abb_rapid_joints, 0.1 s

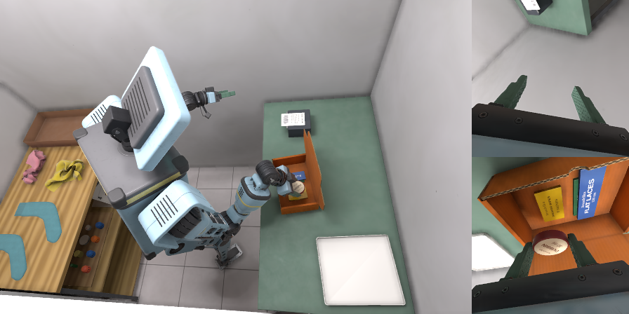R joints 26 -1 3 124 -18 -107 21, 450 -323 117, 42 -28 -86, 55 83 -1, 60. L joints 26 23 -13 129 13 -61 51, 531 213 231, 92 -21 -33, 0 84 -54, 79. Torso joints 483. Base. Camera 125 -663 1229, 18 49 -85, 77 -61 -19
T_ROB_R: MoveAbsJ [26.4,-1.1,2.9,124.0,-17.5,-107.2,21.1], vmax, fine, tool0;
T_ROB_R: g_MoveTo 59.7;
T_ROB_L: MoveAbsJ [25.7,23.0,-12.6,128.9,12.7,-61.3,51.2], vmax, fine, tool0;
T_ROB_L: g_MoveTo 79.0;
Set_torso [482.7];
Set_base [0.0,0.0,0.0];

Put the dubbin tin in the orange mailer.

T_ROB_R: MoveAbsJ [27.4,-2.1,1.9,121.5,-18.1,-106.7,22.0], vmax, fine, tool0;
T_ROB_R: g_MoveTo 57.0;
T_ROB_L: MoveAbsJ [25.7,23.0,-12.6,128.9,12.8,-61.3,51.2], vmax, fine, tool0;
Set_base [0.0,0.1,0.0];
